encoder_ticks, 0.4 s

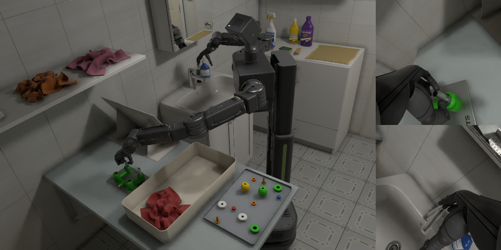R joints 92 131 -82 127 -100 64 -155, 273 -537 206, 0 0 -100, 90 -43 0, 81, tips 13 -10 103, 18 89 104, 3 90 105, -11 90 102, -24 88 86. L joints 84 32 -100 46 95 -40 0, 718 271 63, 0 0 -100, -97 24 0, 12, tips 14 -21 90, 15 -54 91, 6 -37 56, -8 -35 51, -18 -34 46. Torso joints 740. Base. Camera 296 1435 1038, 6 -83 -55, -99 0 -11
3093,3534,1117,3497,911,2779,286,81,13,-10,103,18,89,104,3,90,105,-11,90,102,-24,88,86,3002,2413,908,2576,3133,1597,2051,12,14,-21,90,15,-54,91,6,-37,56,-8,-35,51,-18,-34,46,740,0,0,2048

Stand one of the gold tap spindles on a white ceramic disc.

3094,3534,1117,3497,911,2779,286,81,13,-10,103,18,89,104,3,90,105,-11,90,102,-24,88,86,3007,2416,908,2583,3131,1593,2055,12,14,-21,90,15,-57,91,6,-36,62,-8,-33,54,-18,-34,47,740,0,0,2048
